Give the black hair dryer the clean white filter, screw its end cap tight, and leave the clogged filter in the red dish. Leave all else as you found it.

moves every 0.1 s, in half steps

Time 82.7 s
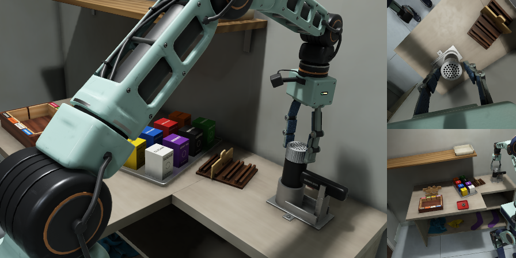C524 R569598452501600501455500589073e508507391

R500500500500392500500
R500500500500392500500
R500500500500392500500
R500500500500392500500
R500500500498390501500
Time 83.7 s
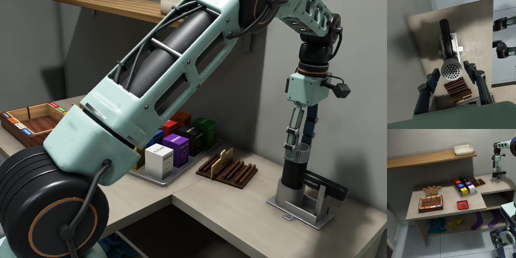C524 R569597452501600501442501418073e516507383

R501500502500390500500
R500500500500390500500e524510482
R500500500500390500500
R500500500500396500500
R500500500500418500500
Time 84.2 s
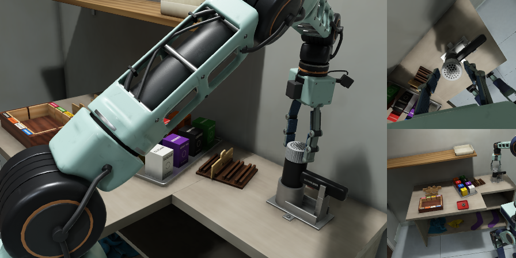C524 R569597452501600501537501407073e522510379

R500500500500444500500
R500500500500470500500
hold
hold
R500500500500500500480
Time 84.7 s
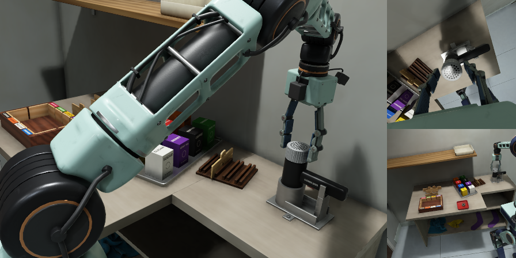C524 R569597452501600501554501416073e523511378

hold
hold
hold
R500500500500506500497
R500500500500530500500
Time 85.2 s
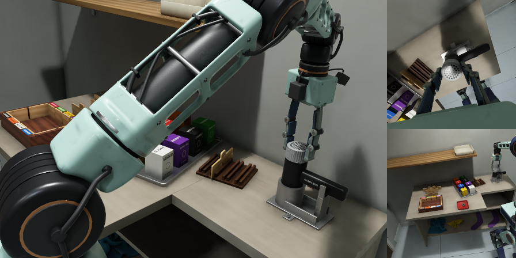C524 R569597452501600501550501414055e523511378

R500502500500558500500
R500502500500582500500
R498502501500600500500
R498502501500608500500
R498502501500606500500
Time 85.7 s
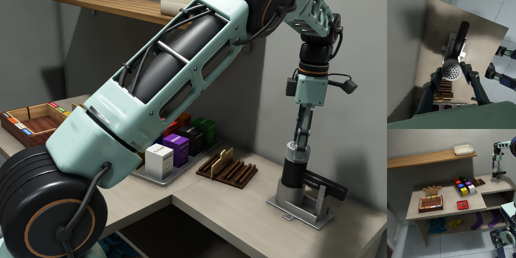C524 R569597452501600501467501405055e519509381

R498502501501610502500
R501502502501608502500
R501502502500608500500
R500502503500610500500
R500502500502610499500
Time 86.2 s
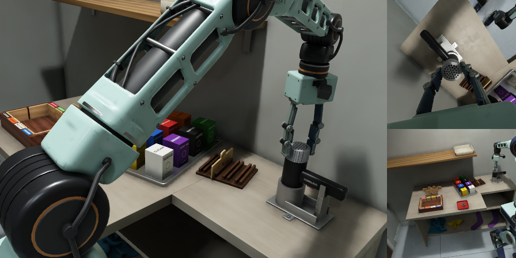C524 R569597452500600501402500480055e515507385

R501502502502608499500
R501502502500608500500
R501502502500608500500
R501502502500608500500
R501502502500608500500
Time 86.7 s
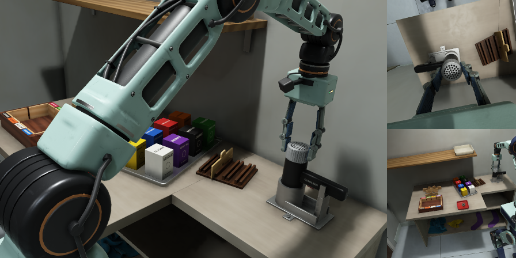C524 R569597452500600501432500574055e510507389

R501502502500608500500
R501502502502606499500
R502502499502608499500
R502502499500610500500
R503504500500610500500
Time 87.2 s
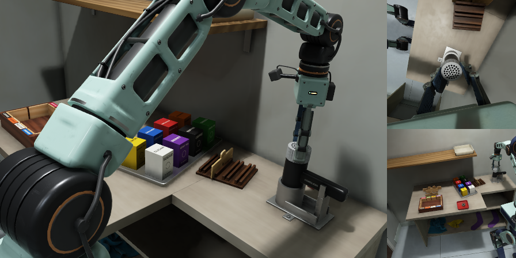C524 R569598452500600501528499596055e505507394

R501504502500610500500
R500504500502608499500
R500504500502610499500
R502504499500610500500
R503502500500608500500
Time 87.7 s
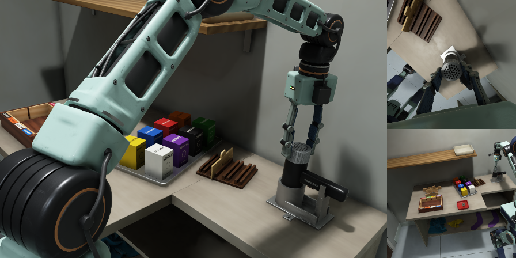C524 R569598452500600501597500526055e501509398

R502502499500608500500
R500502500500604497500
R500502500499584498500
R500502497500560500518
R499502498500532500500
